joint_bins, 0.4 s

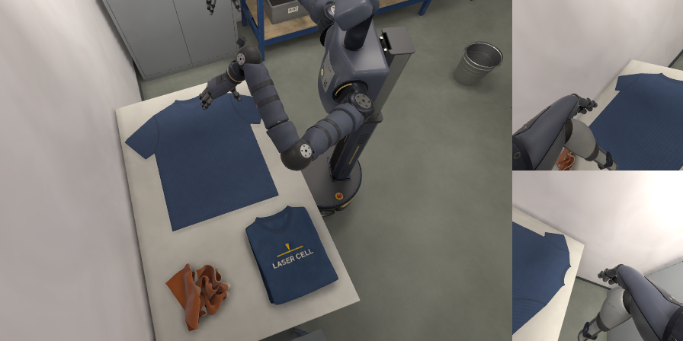R joints 104 61 -64 106 81 -98 42, 511 -298 1257, 0 0 -100, 100 0 0, 96, tips 15 -12 123, 21 106 124, 4 106 125, -13 107 122, -28 104 102. L joints 111 43 -73 104 80 -98 58, 530 170 1261, 0 0 -100, -100 0 0, 96, tips 15 12 123, 21 -106 124, 4 -106 125, -13 -107 122, -28 -104 102. Torso joints 722. Base. Camera 423 861 2113, 1 -43 -90, -100 6 -4

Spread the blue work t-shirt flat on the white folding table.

128 128 128 128 128 128 128 255 128 128 128 128 128 128 128 128 128 128 128 128 128 128 128 128 128 128 128 128 128 128 255 128 128 128 128 128 128 128 128 128 128 128 128 128 128 128 128 128 128 163
